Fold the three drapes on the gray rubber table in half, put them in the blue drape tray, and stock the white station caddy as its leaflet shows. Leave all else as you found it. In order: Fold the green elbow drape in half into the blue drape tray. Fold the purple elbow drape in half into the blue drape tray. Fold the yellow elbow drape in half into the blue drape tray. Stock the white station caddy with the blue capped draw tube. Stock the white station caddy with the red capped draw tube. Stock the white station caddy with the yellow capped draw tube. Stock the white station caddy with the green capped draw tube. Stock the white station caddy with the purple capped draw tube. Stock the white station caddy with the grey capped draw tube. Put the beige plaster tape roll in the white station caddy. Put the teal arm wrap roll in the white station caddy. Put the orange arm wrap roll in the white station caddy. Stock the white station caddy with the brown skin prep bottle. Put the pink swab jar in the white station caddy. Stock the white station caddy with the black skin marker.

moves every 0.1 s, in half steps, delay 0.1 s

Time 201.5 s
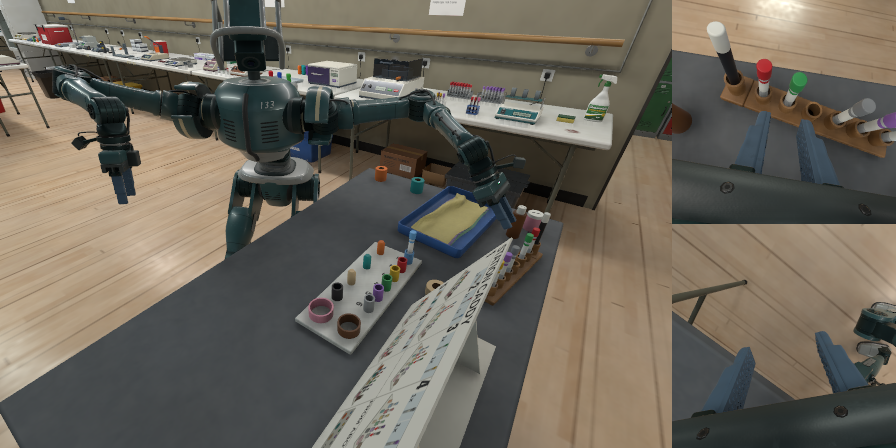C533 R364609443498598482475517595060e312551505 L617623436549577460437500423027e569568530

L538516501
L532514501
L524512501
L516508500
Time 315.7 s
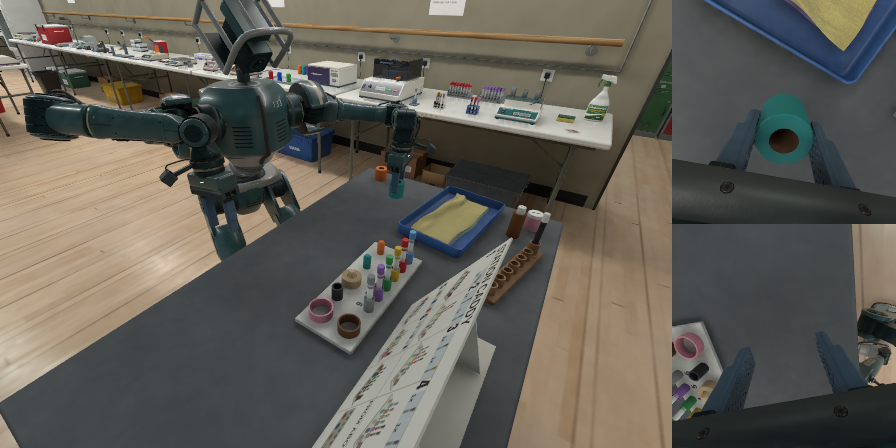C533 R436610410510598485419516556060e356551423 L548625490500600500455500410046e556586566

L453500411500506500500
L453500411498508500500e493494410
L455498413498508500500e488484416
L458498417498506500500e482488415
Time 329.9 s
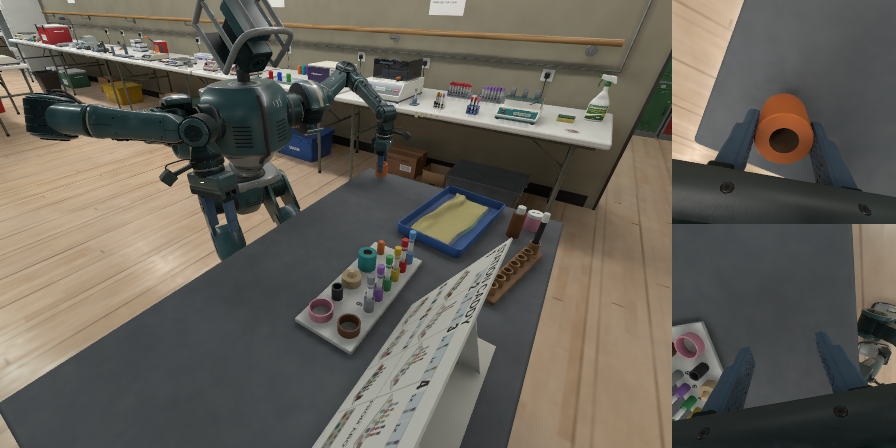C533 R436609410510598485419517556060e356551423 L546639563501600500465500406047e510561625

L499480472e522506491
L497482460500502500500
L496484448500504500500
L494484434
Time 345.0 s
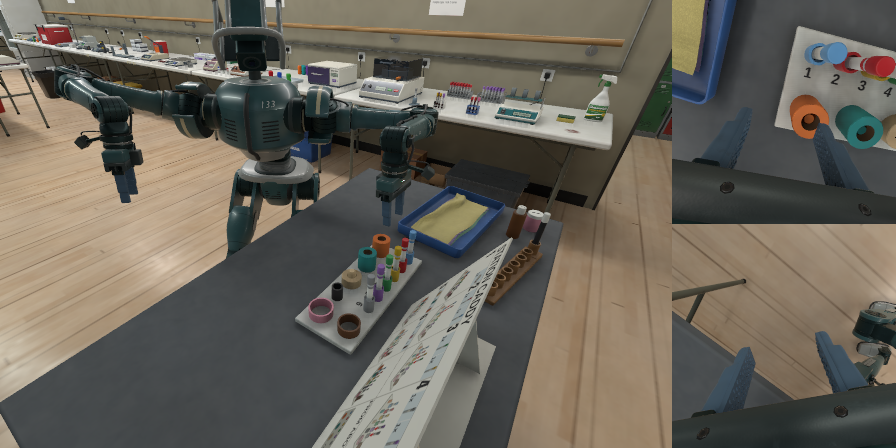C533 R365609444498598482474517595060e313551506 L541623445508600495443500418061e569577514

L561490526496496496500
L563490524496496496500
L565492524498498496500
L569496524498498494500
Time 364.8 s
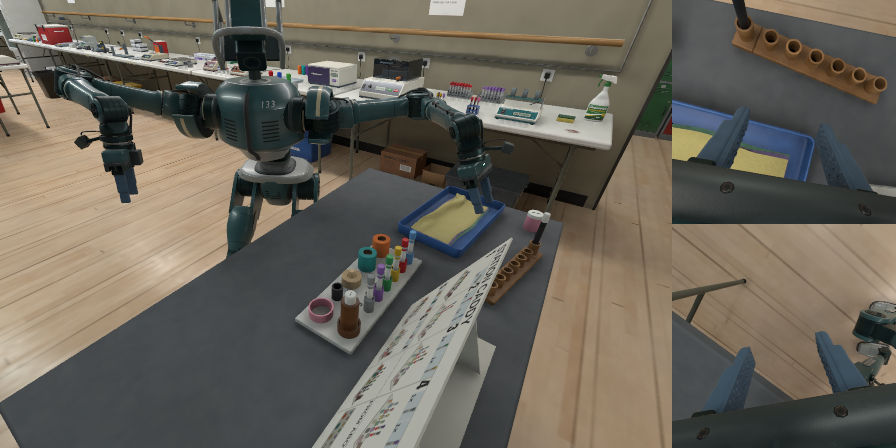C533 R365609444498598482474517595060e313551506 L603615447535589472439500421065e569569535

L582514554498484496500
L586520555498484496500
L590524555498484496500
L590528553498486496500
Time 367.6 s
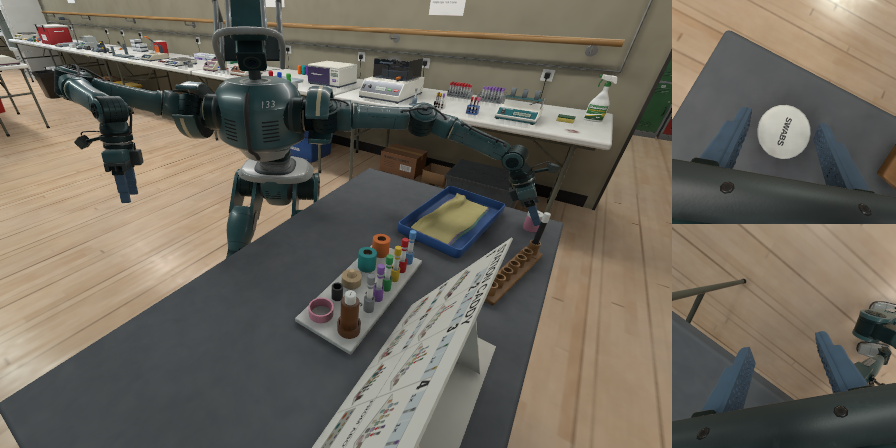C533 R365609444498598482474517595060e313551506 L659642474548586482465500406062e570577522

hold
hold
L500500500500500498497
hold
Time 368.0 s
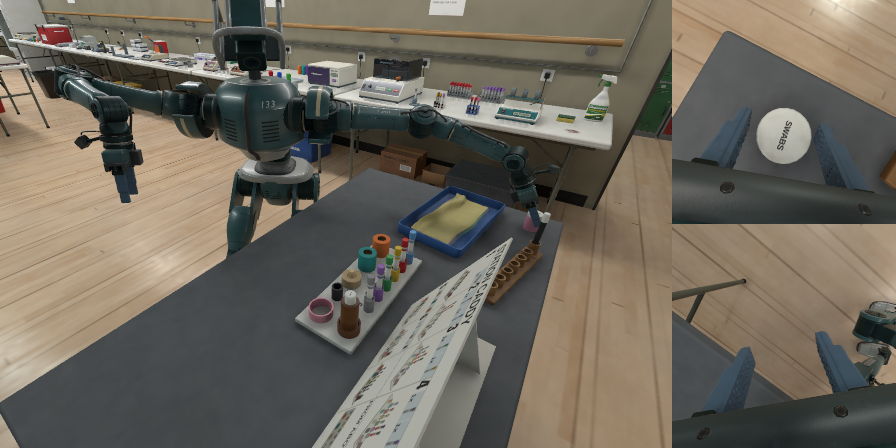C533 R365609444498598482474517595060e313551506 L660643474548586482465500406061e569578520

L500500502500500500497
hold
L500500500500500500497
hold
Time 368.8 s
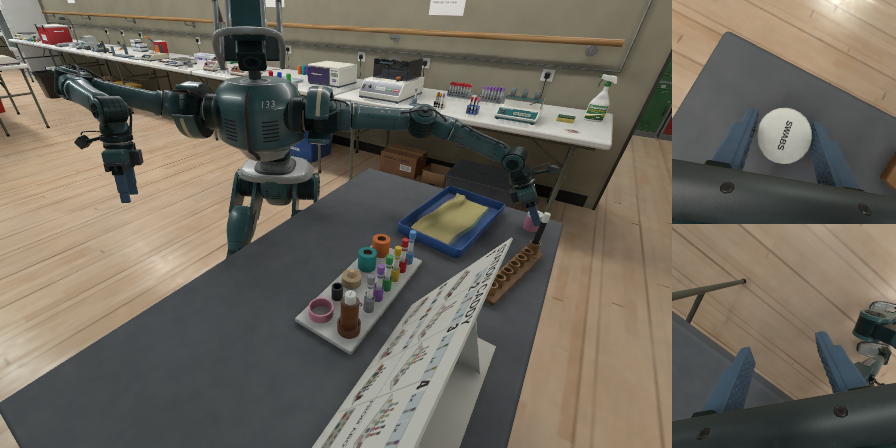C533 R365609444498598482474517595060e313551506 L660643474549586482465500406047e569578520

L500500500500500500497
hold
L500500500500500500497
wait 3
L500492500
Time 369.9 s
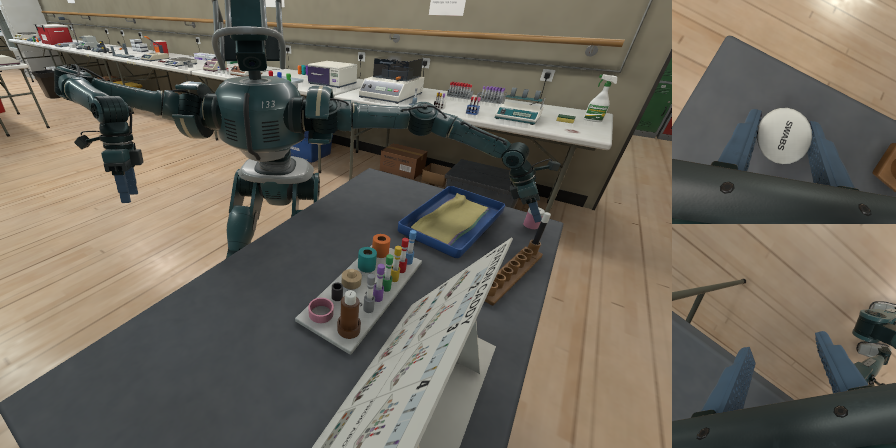C533 R365609444498598482474517595060e313551506 L659639474549586482465500406044e570577522

L490464498500500502500
L482464495
L470466491500502500500e499488538
L456464487500506500500e497490548
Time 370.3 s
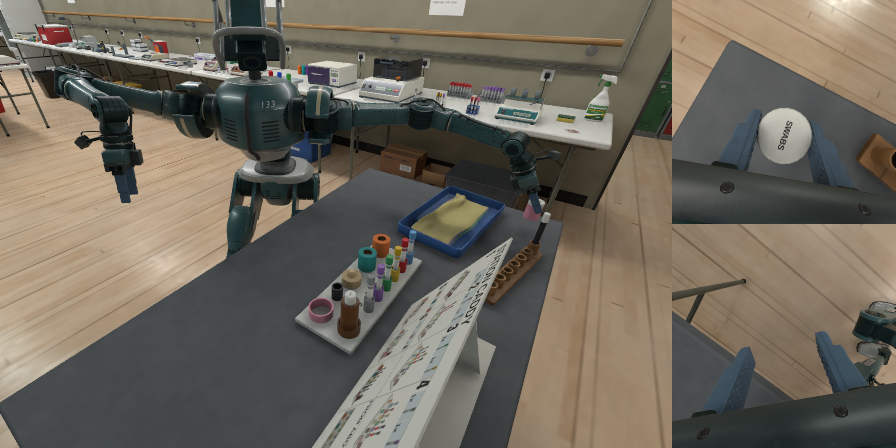C533 R365609444498598482474516595060e313551506 L656631473548586482465500406044e570574527

L443464480500508500500
L431464474500508500500
L423466470500510500500
L417466468500512500500
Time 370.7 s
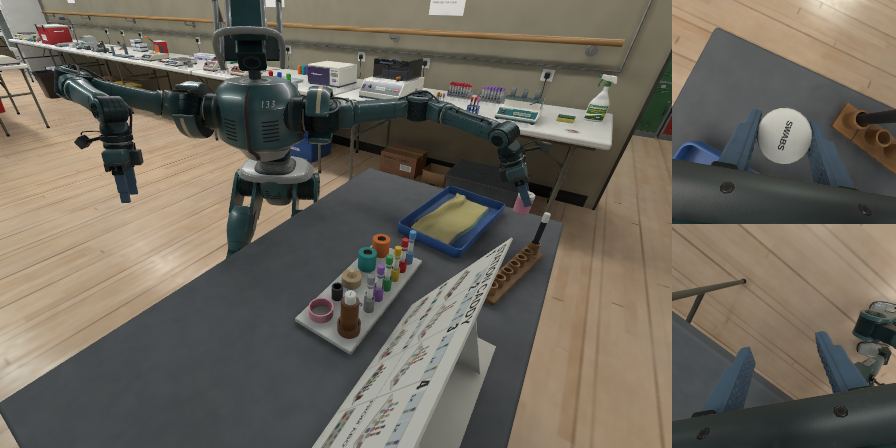C533 R365609444498598482474517595060e313551506 L642622468548585479460500408044e569571538

L413470465500512500500
L413474465500512502500
L417478466500512502500
L419482466500512502500
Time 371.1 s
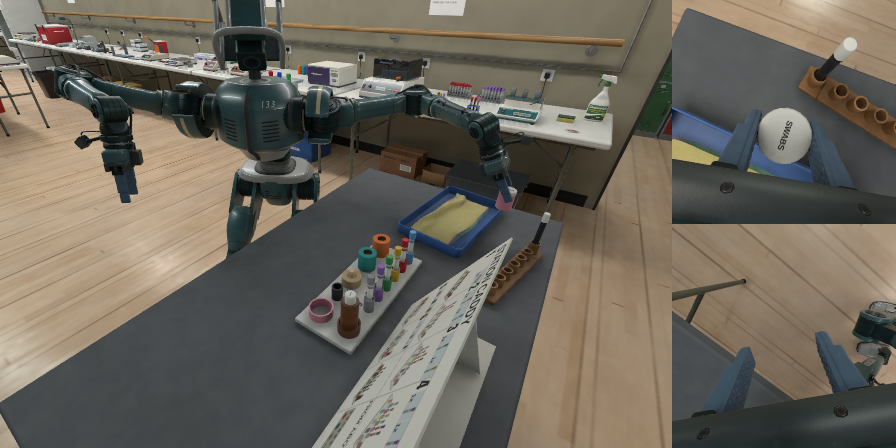C533 R365609444498598482474516595060e313551506 L623616461546585475452500412044e567568544

L419484466500512502500
L417486464500514500500
L413486461500514500500e502506492
L411486461500514502500e504510484
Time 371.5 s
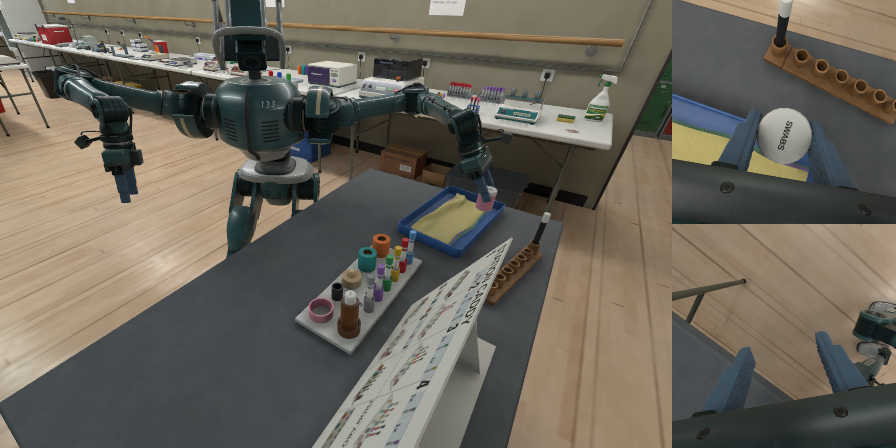C533 R365609444498598482474516595060e313551506 L605612454543585471443500418044e567567545

L411488461500514502500e505508478
L409488459500514500500e507510470
L407490457500514500500
L409490455500514502500
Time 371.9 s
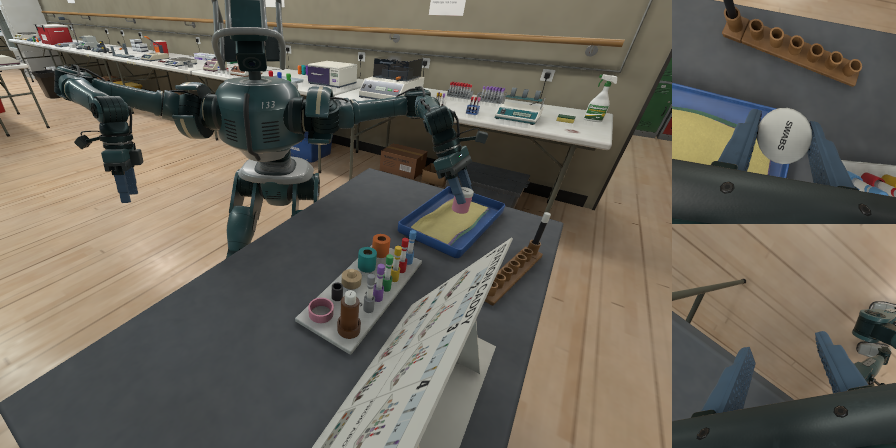C533 R365609444498598482474516595060e313551506 L587609447540585467436500423044e568569540

L411492455502514502500
L411492453500512500500
L413496453500512500500
L417498452500514500500
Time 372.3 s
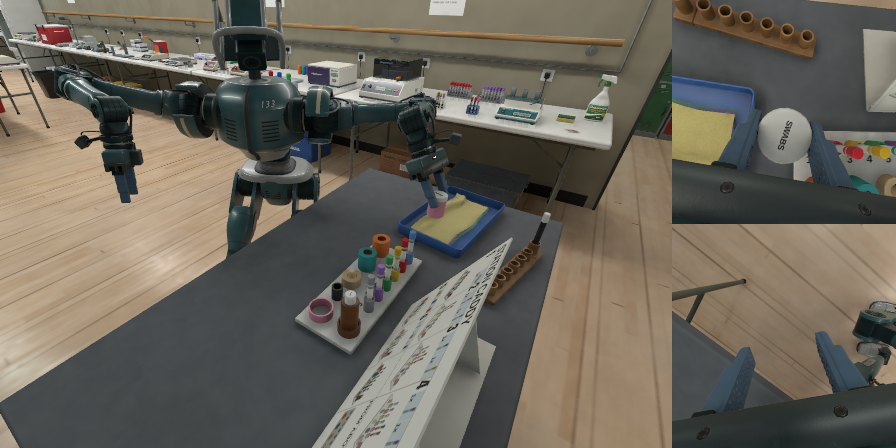C533 R365609444498598482474517595060e313551506 L564607436536585463428500431044e570572528

L421498450500514500500
L422500448500512502500
L422502446500510502500
L420502442500512500500
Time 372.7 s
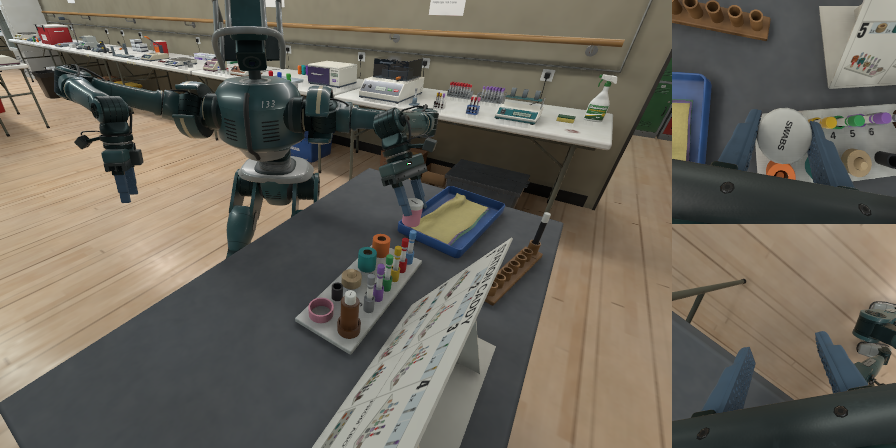C533 R365609444498598482474517595060e313551506 L549607426532586460422500437044e568577512

L418502440500512500500
L416502439500512500500
L416502437500512500500e455512415
L420504438498512500500
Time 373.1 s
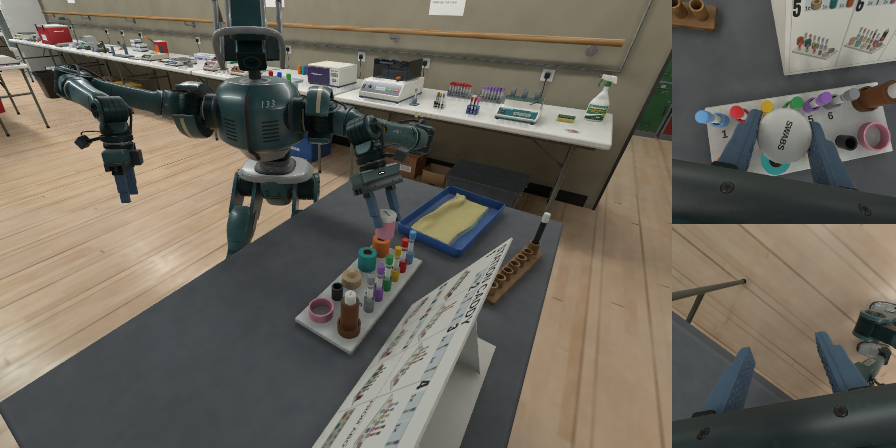C533 R365609444498598482474517595060e313551506 L528607411528586457416500445044e561582492

L422504440498510500500
L426506442500510500500
L430506444500510500500
L438506448498510500500
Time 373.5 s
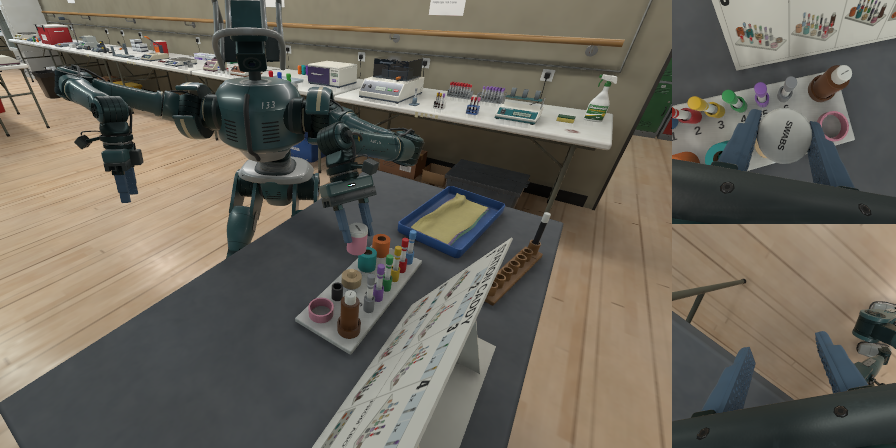C533 R365609444498598482474517595060e313551506 L511608398525586455412500452044e549584476

L445508452498508500500
L455508459500506500500
L463508465500506500500
L471512469498506500500
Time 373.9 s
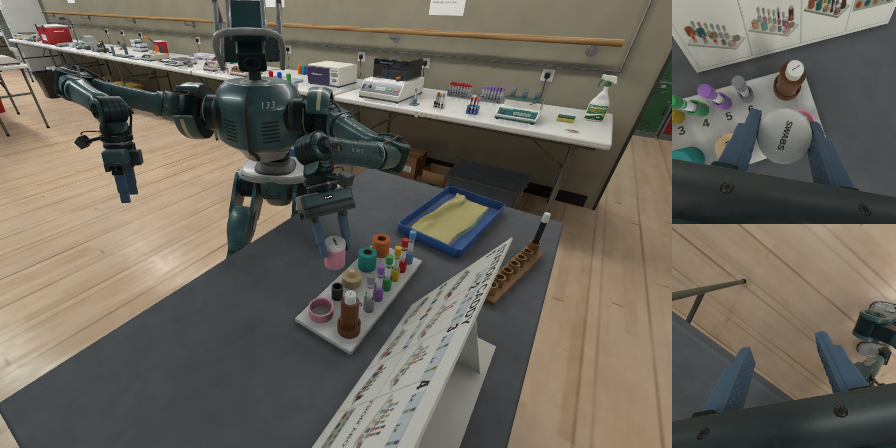C533 R365609444498598482474517595060e313551506 L500610389523586454410500457044e539585466

L477518471498506500500
L481526475500504500500
L485530478
L489532482500502500500e490504496
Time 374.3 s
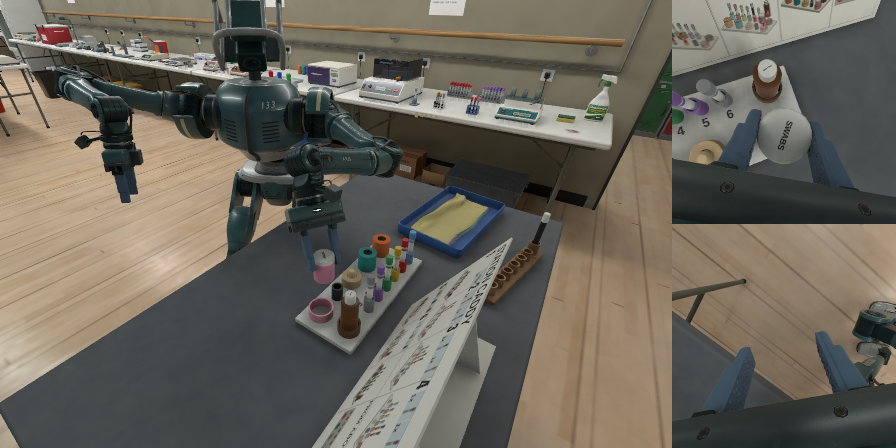C533 R365609444498598482474517595060e313551506 L494615382521586453408500460044e533587462

L492530488
L496528494
L498530498
L500530498
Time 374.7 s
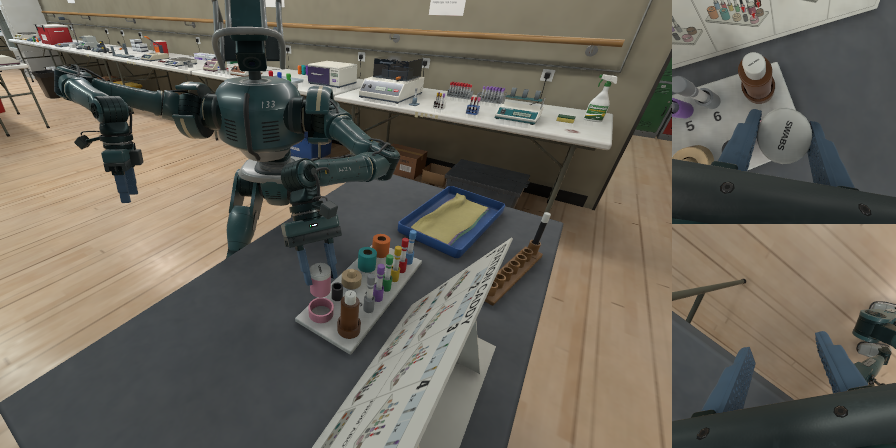C533 R365609444498598482474517595060e313551506 L493621380520586452408500461044e531588461

L500530500
L500528500
L500524500
L500518500
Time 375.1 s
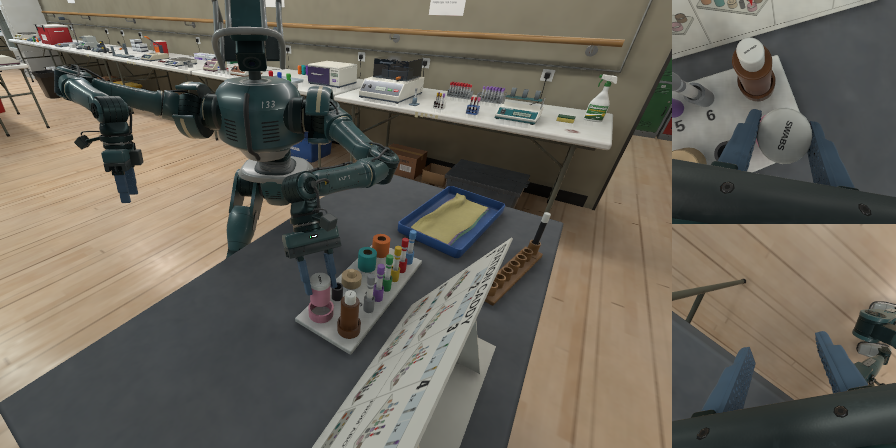C533 R365609444498598482474517595060e313551506 L493627379520586452408500461044e531592462

L500510500
L500504500
L500502500
hold
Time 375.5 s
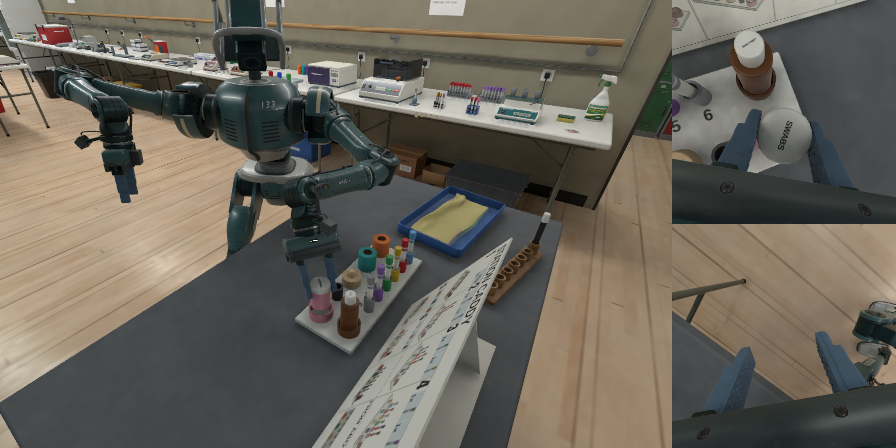C533 R365609444498598482474517595060e313551506 L493630379520585452408500461044e531593462

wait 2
L500502502
L500506502
L500508502
L500508502
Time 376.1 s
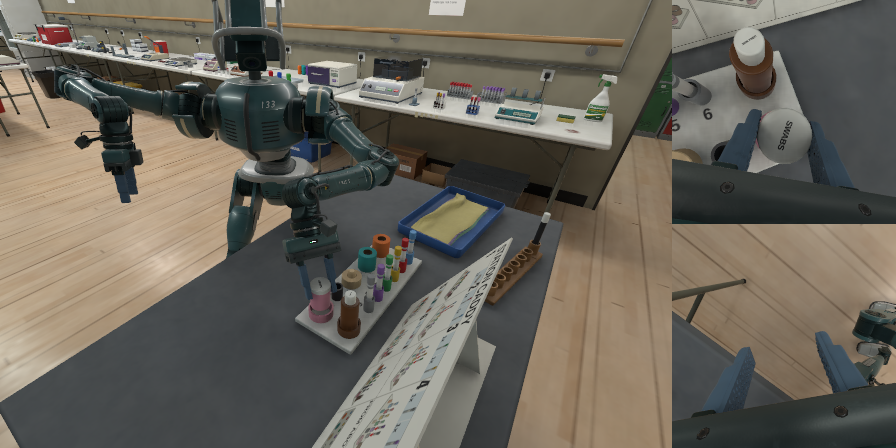C533 R365609444498598482474517595060e313551506 L493631380520586452408500461044e531593462

L500508500
L500508500
L500508500
L500508500
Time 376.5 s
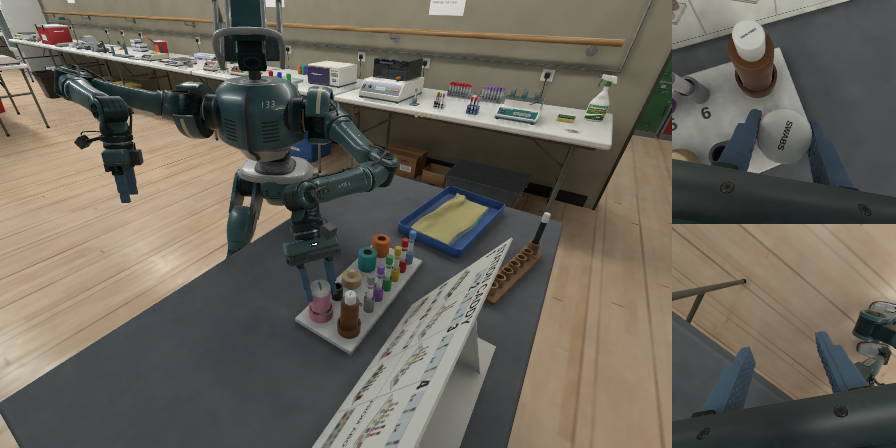C533 R365609444498598482474517595060e313551506 L493633380520586452408500461044e531594463

L500510500
L500510500
L500510500
L500512500
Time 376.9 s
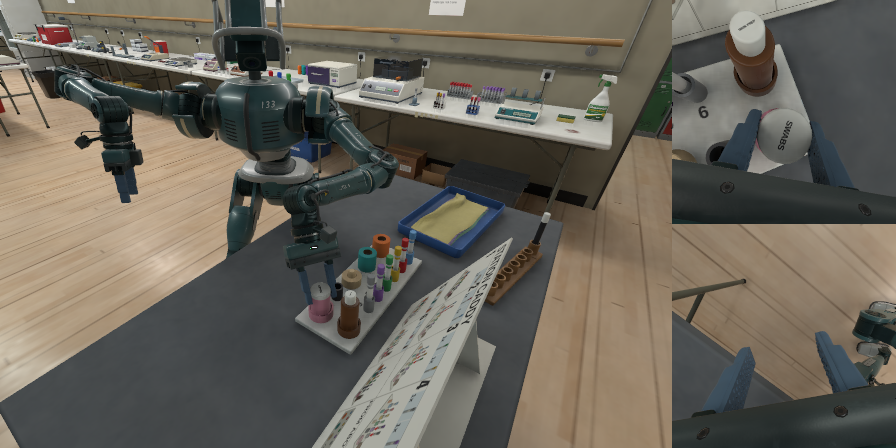C533 R365609444498598482474517595060e313551506 L493635380520586452408500461044e531595463

L500512500
L500510500
L500508500
L500506500
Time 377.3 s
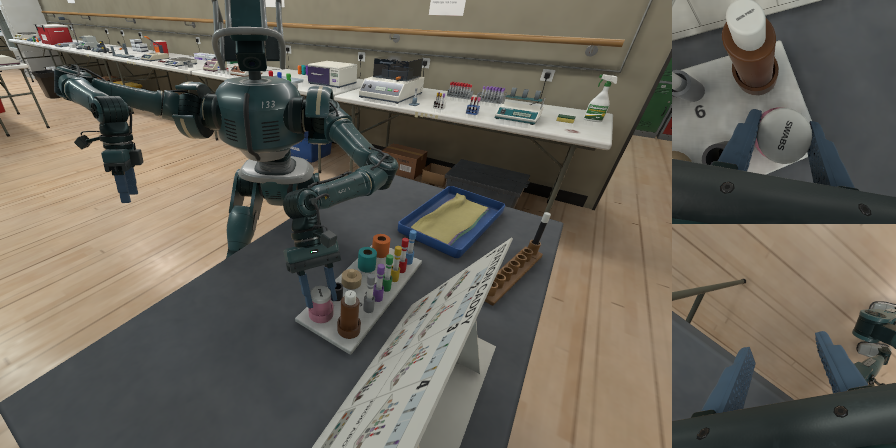C533 R365609444498598482474517595060e313551506 L493637380520586452408500461044e531596463

L500506500
hold
hold
L500500500500502500512
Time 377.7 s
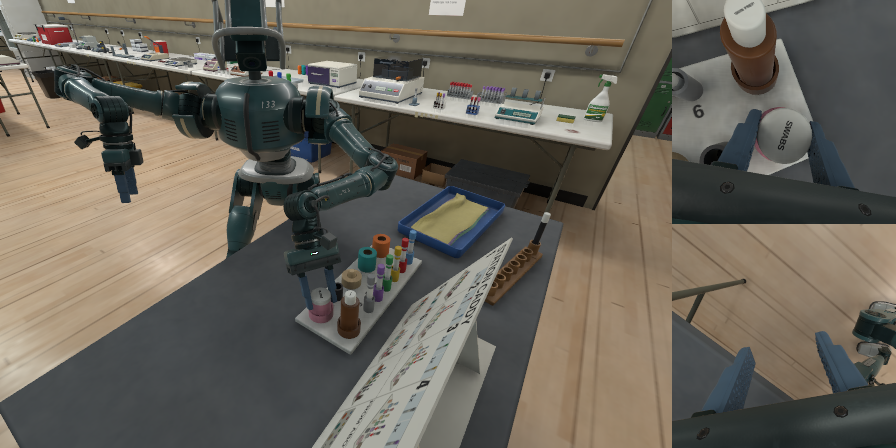C533 R365609444498598482474517595060e313551506 L493638380520585452408500461044e531597463

hold
hold
hold
L500500500
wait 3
L500498500
L498490502
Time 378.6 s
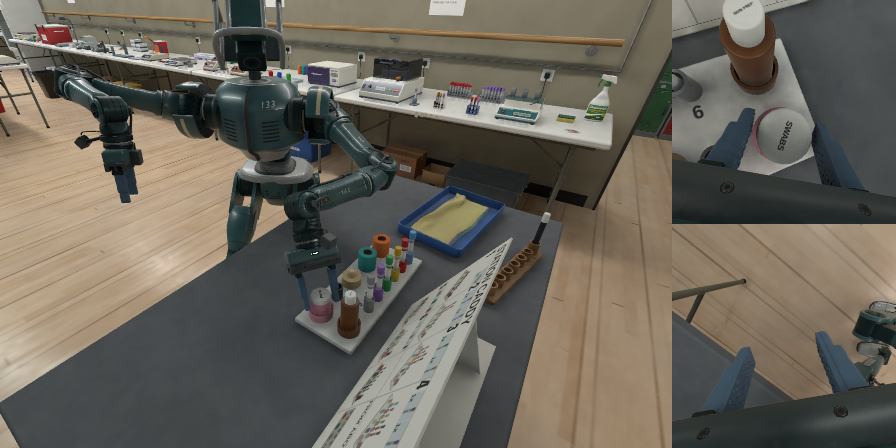C533 R365609444498598482474517595060e313551506 L493638380520585452408500462056e531597463

L498480504
L498470506
L498462508
L496458508
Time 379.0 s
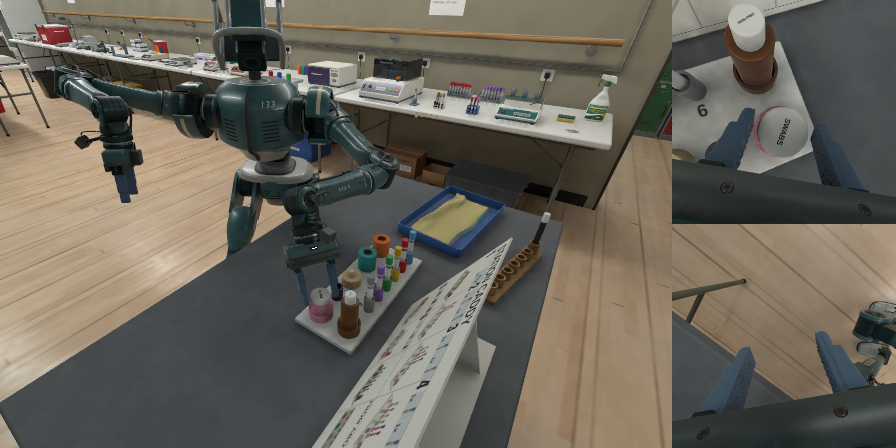C533 R365609444498598482474517595060e313551506 L492634381520585452408500462056e531595463

L498462508e502480496
L498470506e502480496
L498478504
hold
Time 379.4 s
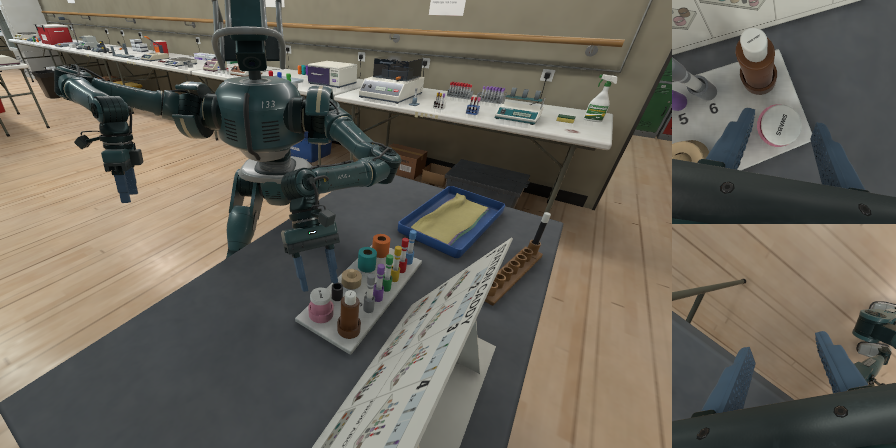C533 R365609444498598482474517595060e313551506 L492626382520585452408500462056e532591463

L500496500
hold
hold
L506496504500498500500
L516488512
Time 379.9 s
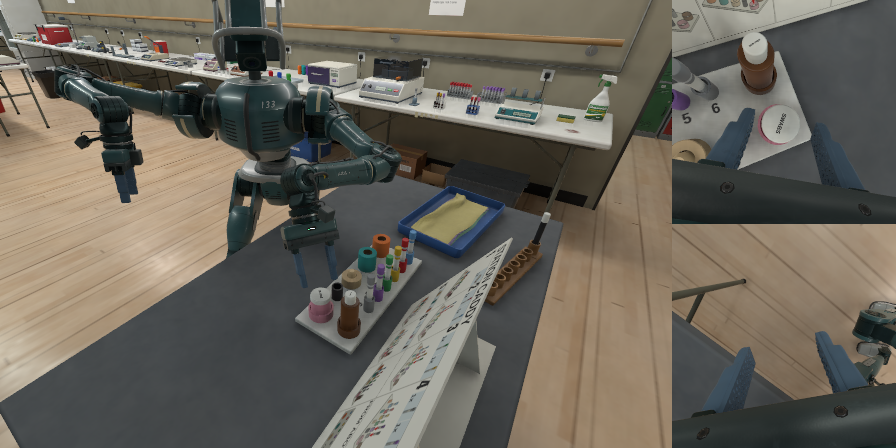C533 R365609444498598482474517595060e313551506 L492625382520585452408500462056e532591463

L527478521500496500500
L539472527498494500497
L547470533498494500500
L553472538500494500500
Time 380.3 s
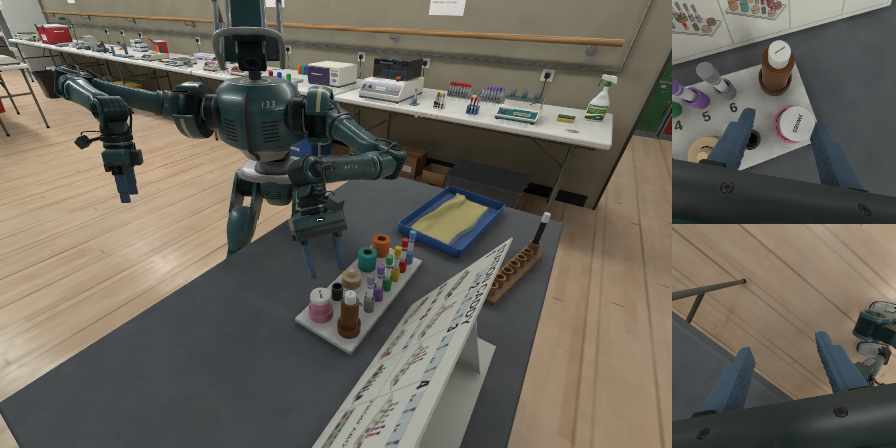C533 R365609444498598482474517595060e313551506 L496621386521585452409500459055e537589466

L555478538500492500500
L555484538500492500500
L555492536500492498500
L557498534500492498497
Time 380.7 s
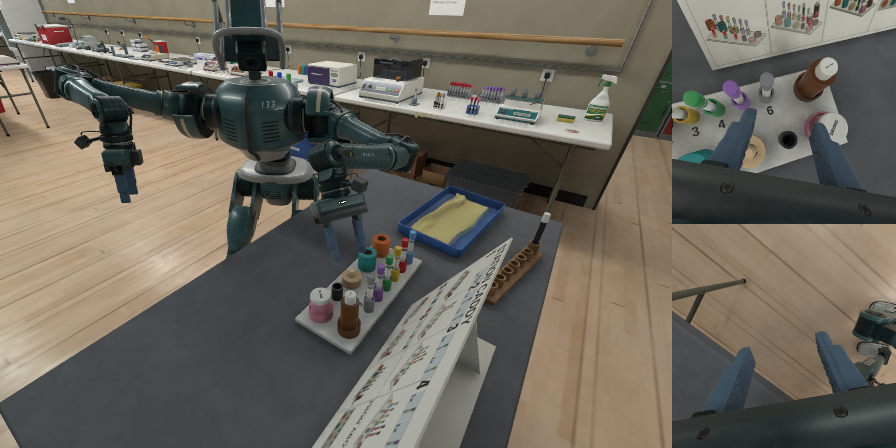C533 R365609444498598482474517595060e313551506 L509615395524585453411500454053e547588474

L563500534500492500500
L569500534502490500500
L573500534502488500500
L575500532500490500500
